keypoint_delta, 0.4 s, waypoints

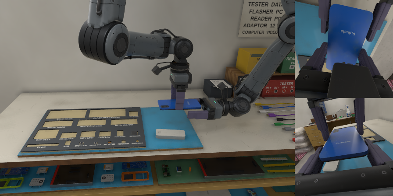R 162 402 812, -100 0 -9, -9 0 100, 94. L 119 373 810, 0 100 0, 10 0 -100, 76. Base. Camera 499, 1 40 91, 100 -1 0

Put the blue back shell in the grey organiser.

R496500499500501501500501501 L500500500501499508502499492
